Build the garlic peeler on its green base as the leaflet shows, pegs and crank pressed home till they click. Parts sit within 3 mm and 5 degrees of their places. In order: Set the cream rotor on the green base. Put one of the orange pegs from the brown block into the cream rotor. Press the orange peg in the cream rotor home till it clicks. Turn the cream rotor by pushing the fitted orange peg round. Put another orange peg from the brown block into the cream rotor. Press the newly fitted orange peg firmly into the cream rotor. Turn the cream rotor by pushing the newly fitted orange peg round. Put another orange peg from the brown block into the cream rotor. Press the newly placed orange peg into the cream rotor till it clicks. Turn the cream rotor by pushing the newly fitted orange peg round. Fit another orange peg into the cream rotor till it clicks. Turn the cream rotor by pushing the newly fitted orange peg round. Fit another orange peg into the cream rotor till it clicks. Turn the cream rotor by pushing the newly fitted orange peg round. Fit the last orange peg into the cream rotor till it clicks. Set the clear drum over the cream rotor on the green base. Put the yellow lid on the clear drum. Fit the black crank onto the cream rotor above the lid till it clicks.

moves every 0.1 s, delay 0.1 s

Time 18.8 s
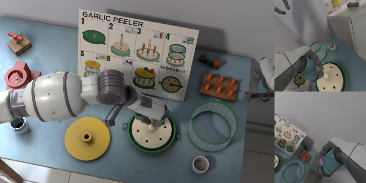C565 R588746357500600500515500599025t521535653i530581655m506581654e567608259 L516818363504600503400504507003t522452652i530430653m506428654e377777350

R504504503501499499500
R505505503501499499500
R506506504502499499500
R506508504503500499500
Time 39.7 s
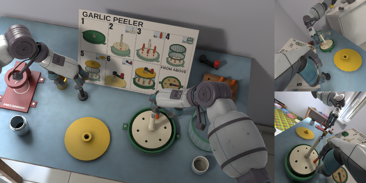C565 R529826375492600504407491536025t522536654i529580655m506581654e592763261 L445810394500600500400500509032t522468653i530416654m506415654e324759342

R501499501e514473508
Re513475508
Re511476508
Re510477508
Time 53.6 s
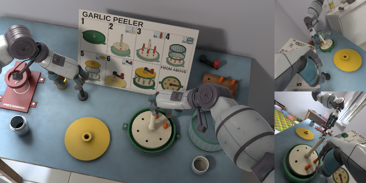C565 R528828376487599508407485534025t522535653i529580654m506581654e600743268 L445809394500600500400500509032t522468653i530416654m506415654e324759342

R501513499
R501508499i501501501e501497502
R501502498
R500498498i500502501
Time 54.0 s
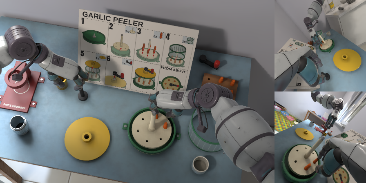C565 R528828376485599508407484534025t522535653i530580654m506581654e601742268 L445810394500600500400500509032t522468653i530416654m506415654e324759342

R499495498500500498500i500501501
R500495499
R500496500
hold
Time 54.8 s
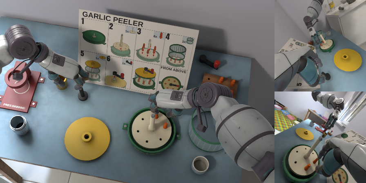C565 R528826375487599507407486534025t522535653i530580654m506581654e601741268 L445809394500600500400500509032t522468653i530416654m506415654e324759342

R488504504
R487508503
R489512501
R495513499
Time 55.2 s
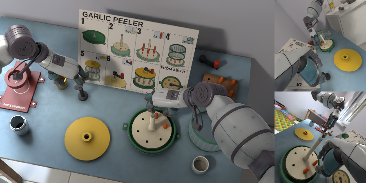C565 R523828377487599507407486534025t522535653i530580654m506581654e599744271 L445809394500600500400500509032t522468653i530416654m506415654e324759342

R505511499
R514506498
R521502495
R525500490
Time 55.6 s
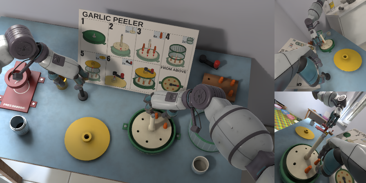C565 R526831376487599507407486534025t522535653i530581654m506581654e600744269 L445809394500600500400500509032t522468653i530416654m506415654e324759342

R524500485
R520500482
R513494484e508486487
R506481492
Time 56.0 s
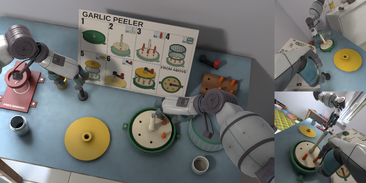C565 R535831370487599508407486534026t522535653i530581654m506581654e603740262 L445809394500600500400500509032t522468653i530416654m506415654e324759342

R505466502499503499500
R508454509498507499500
R520458519498511499500
R535476532498514499500
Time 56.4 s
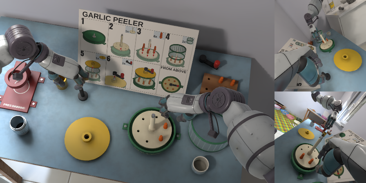C565 R537817371489599507409487540025t522535653i530581654m506581654e606732260 L445809394500600500400500509032t522468653i530416654m506415654e324759342

R547494542497517498500e498498515
R551501546496519497500
R551501547497520497500
R550501546497520497500
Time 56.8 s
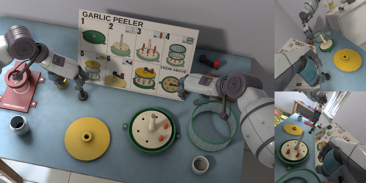C565 R556813387493600504421492560025t522535653i530581654m506581654e604733267 L446809394500600500400500509032t522468653i530416654m506415654e324759342

R550500546498520496500
R551499546498519496500e491502529
R546510541498518496500e490504529
R536526533498515497500e488510527
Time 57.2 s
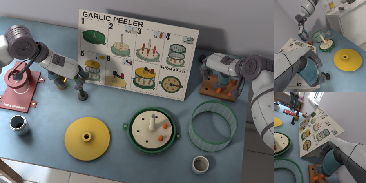C565 R576813405497600501439497579025t522535653i530581654m506581654e601734278 L445809394500600500400500509032t522468653i530416654m506415654e324759342

R521538520499511497500
R510536510500507497500
R503524502
R500513499
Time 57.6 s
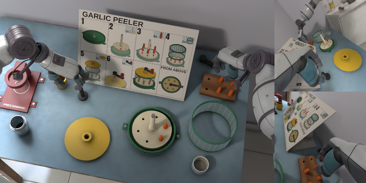C565 R584826413499600499451500587025t522535653i530581654m506581654e597740284 L446809394500600500400500509032t522468653i530416654m506415654e324759342

R500504499
hold
hold
hold
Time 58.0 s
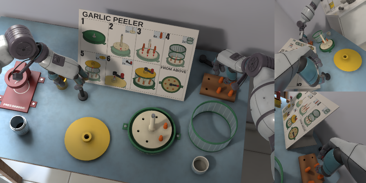C565 R584828412500600500451500587025t522535653i530581654m506581654e597741284 L445809394500600500400500509032t522468653i530416654m506415654e324759342

hold
R499504500t500504500i500497500m500497500
R499510500t500506500i500496500m500496500
R499516500i500496500m500496500
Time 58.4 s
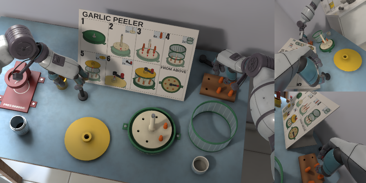C565 R584829412500600500451500587022t522537653i530579654m506579654e596741284 L445809394500600500400500509032t522468653i530416654m506415654e324759342

R500519500t500505500i500496500m500495500
R500518500t499505500i500496500m500495500
R501514500t499505500i500496500m500495500
R501507500t500505500i500496500m500495500
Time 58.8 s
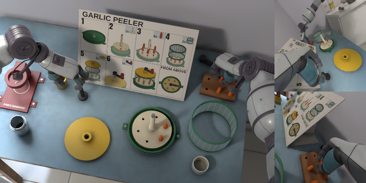C565 R584836412500600500451500587010t521544654i530574654m506573654e594745285 L445809394500600500400500509032t522468653i530416654m506415654e324759342

Rt500505500i500496500m500495500
Rt500500499i500495500m501500500
R500499500i500495500m500501500
R500491500i500495500
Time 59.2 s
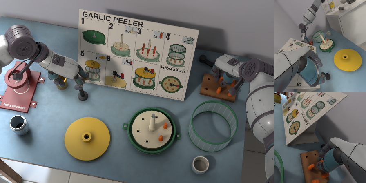C565 R584837412500600500451500587004t522546653i530569655m506571655e594745285 L445809394500600500400500509032t522468653i530416654m506415654e324759342

R499479500500499500500t500505499i500499499m500497499
R497463499501496501500t501509498i499498498m500496499e509481494
R492455495501493501500t501511497i499497497m500495498
R477462485501489501500i499495498
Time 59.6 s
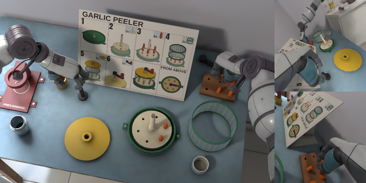C565 R583827412500600501448499585000t522548653i530566654m505571655e597739283 L445809394500600500400500509032t522468653i530416654m506415654e324759342

R459481473501487502500t500510497m501495497
R449494467501485503500t500511497i500494498m501494497
R448497466501484503500
R447500465501483503500e506498485
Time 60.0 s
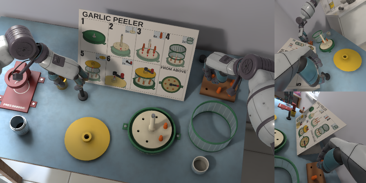C565 R568819402498600503433496575000t522549653i530565653m506571654e601737275 L445809394500600500400500509032t522468653i530416654m506415654e324759342

R446501464501483503500t500511496m501493497e505498487
R446501465502482503500e503500489
R446499466502483503500e501502491
R446501465501484503500e500503494
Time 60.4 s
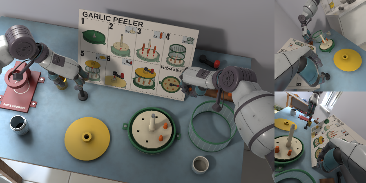C565 R546819388495600505418493557000t522550652i530564653m506571655e603736269 L445809394500600500400500509032t522468653i530416654m506415654e324759342

R447503466501485502500
R454512471501486502500
R464522477500489502500
R479529486500492502500
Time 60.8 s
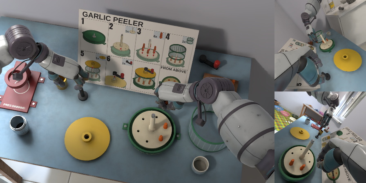C565 R527821376492600506409490539000t522550652i530564653m506571655e602739268 L445809394500600500400500509032t522468653i530416654m506415654e324759342

R492525495
R500516499500498501500
hold
hold
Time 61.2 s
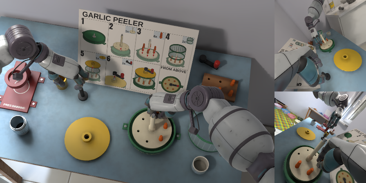C565 R523830373490599506407489534000t522550652i530564653m506571655e600743269 L446809394500600500400500509032t522468653i530416654m506415654e324759342

hold
hold
R499501501498500497500t500512496i500495498m500492497
R498502501497500494500
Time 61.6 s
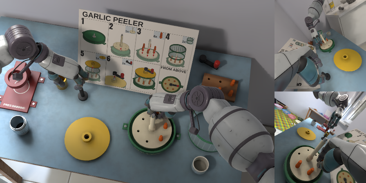C565 R523830373490599505407489534000t522550652i530564653m506571655e600743270 L445809394500600500400500509032t522468653i530416654m506415654e324759342

R498504501
R500506500
R501509500
R501510500
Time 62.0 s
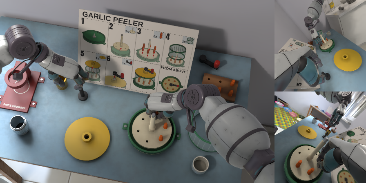C565 R523832373495600503406495534000t522550652i530564653m505571655e599744272 L445809394500600500400500509032t522468653i530416654m506415654e324759342

R501511500e499502503
R500511500
R500505500
R500500499
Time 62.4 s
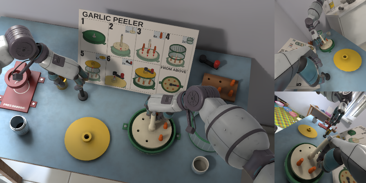C565 R523834374495600503406494534000t522551652i530563652m505570654e599744272 L445810394500600500400500509032t522468653i530416654m506415654e324759342

R500499499
hold
hold
hold
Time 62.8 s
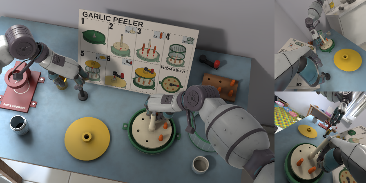C565 R523834373495600503406495534000t522551652i530564653m505570655e599744272 L446809394500600500400500509032t522468653i530416654m506415654e324759342

hold
Rt499505498i500498499m501496498
Rt501500500i500499500m500499500
Rt500499500i500501500m500501500
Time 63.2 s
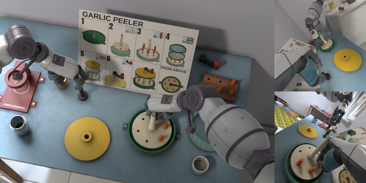C565 R523833373495600503406495534000t522551652i530564653m505571655e599744272 L445809394500600500400500509032t522468653i530416654m506415654e324759342

hold
Rt500499500i500502500m500501500
Ri500502500m500501500
Rt500495500i500506500m500505500
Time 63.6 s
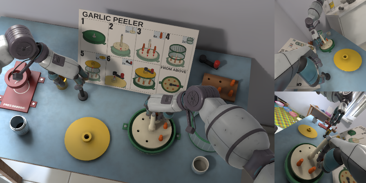C565 R523833373495600503406495534000t522549653i531565653m504572655e599744272 L445809394500600500400500509032t522468653i530416654m506415654e324759342

Rt500490500i500513501m501509499
Rt500489501i499518502m501511499
Rt500491501i499517502m502508499
Ri498513501
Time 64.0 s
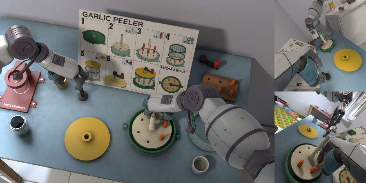C565 R523833373495600503406495534023t522539653i530580654m505583654e599744272 L445809394500600500400500509032t522468653i530416654m506415654e324759342

Ri500500501m500498500
Ri500495500m500496501
R499500499i501493500
R499496499m500498500
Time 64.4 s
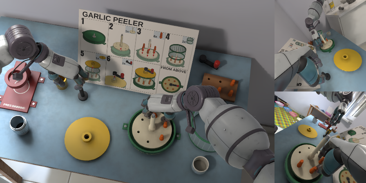C565 R523833373495600503406495534027t522536653i530583655m506582655e599744272 L445809394500600500400500509032t522468653i530416654m506415654e324759342

R500490499
R501483501
R501481501
R503483501
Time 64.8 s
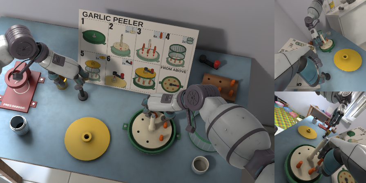C565 R523829373495600503406495534025t522535654i530581655m506581654e600742271 L445809394500600500400500509032t522468653i530416654m506415654e324759342

R507487503
R511492504
R513497505
R510500503
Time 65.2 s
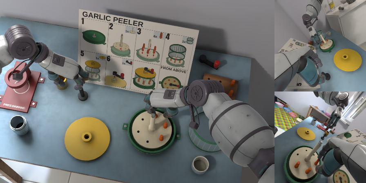C565 R526824374495600503406495534025t522535654i530581655m506581654e601740271 L445809394500600500400500509032t522468653i530416654m506415654e324759342

R505500502
R501500501
hold
hold
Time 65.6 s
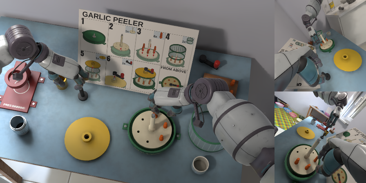C565 R528824375495600503406495534025t522535654i530581655m506581654e601740271 L445809394500600500400500509032t522468653i530416654m506415654e324759342

R492499498
R485499497
R482501496
R486505497
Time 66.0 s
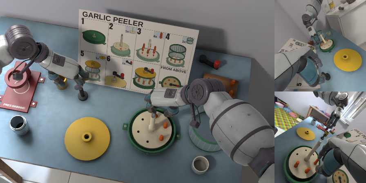C565 R524824374495600503406495534025t522535654i530581655m506581654e601741271 L445809394500600500400500509032t522468653i530416654m506415654e324759342

R492511497e498502503
R497515499
R500515500
R500515499
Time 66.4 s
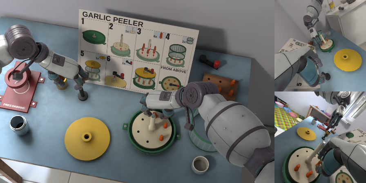C565 R521829374495600503406495534025t522535654i530581655m506581654e600742273 L445809394500600500400500509032t522468653i530416654m506415654e324759342

R500509499
R500503500
hold
hold
hold
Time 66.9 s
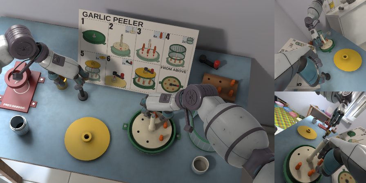C565 R521832374495600503406495534025t522535654i530581655m506581654e599743273 L445809394500600500400500509032t522468653i530416654m506415654e324759342

R501500500t500504500i500496500m500497500
R502500500t500505500i500495500m500495500
R503500500t500505500i500494500
R503500500t500505500i500494500m500495500
Rt500505500i500494500m500495500
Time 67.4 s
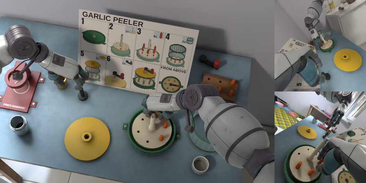C565 R522831374495600503406494534014t522541654i530574655m506576654e599743272 L445809394500600500400500509032t522468653i530416654m506415654e324759342

Rt500505500i500494500m500495500
Rt500505500i500494500m500495500
Rt500505500i500494500m500495500
Rt500501499i500498499m500499500
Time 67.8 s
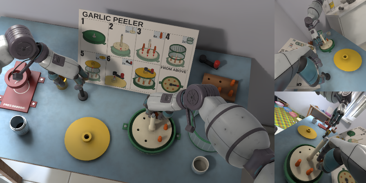C565 R523831374495600503406495534003t522546654i530568656m506570655e599743272 L445809394500600500400500509032t522468653i530416654m506415654e324759342

Rt500507498i499495498m500499499
Rt501513496i499493497m500497498
Rt501516494i499491496m500496497
Rt501512496i500493497m500496498
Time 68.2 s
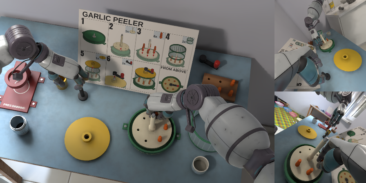C565 R523832374495600503406495534000t522549653i530565654m505571654e599743272 L445809394500600500400500509032t522468653i530416654m506415654e324759342

Rt501509497i500495498m501494498
Rt500508498i500496499m501494499
Rt500507498i500497499m501495498
Rt500501499i500503500m500498498
Rt499494500i500510501m500502499
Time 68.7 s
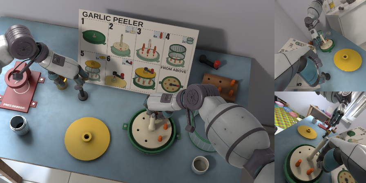C565 R523831374495600503406495534000t522550653i530563653m506572655e599743272 L445809394500600500400500509032t522468653i530416654m506415654e324759342

Rt499491501i500512502m500503500
Rt499491501i500511502m500503500
Rt500495501i500507501
Rt500499500i500502500
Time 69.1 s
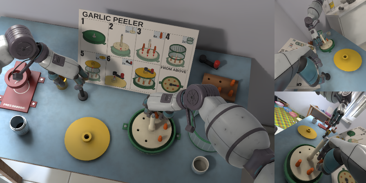C565 R523831374495600503406495534015t521540653i530576655m506575655e599743272 L445809394500600500400500509032t522468653i530416654m506415654e324759342

Ri500499500
R500500501499500497500
R498500501498500492500
R495499501497500488500
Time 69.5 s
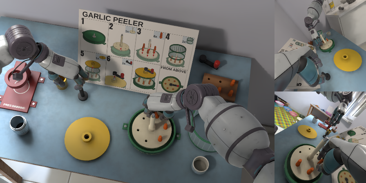C565 R523832374500600502406499534014t521541653i530575655m505576655e599743274 L446809394500600500400500509032t522468653i530416654m506415654e324759342

R494499501496499486500
R496499501496500487500
hold
hold
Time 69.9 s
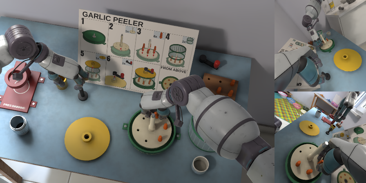C565 R522831374515599497407516534014t521541653i530575655m505576655e597742280 L445809394500600500400500509032t522468653i530416654m506415654e324759342

R501500500
hold
Rt500502500i500497500m500498500
Rt500505500i500493500m500495500
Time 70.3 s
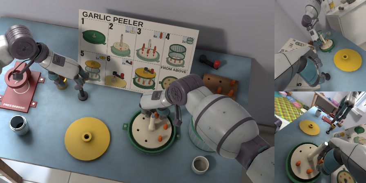C565 R522831374515599497407516534014t521541653i530575655m505575655e597742280 L446809394500600500400500509032t522468653i530416654m506415654e324759342

Rt500505500m500495500
Rt500505500i500493499m500495500
Rt500505500i500494499m500494500
Rt500500499i500498500m500497500
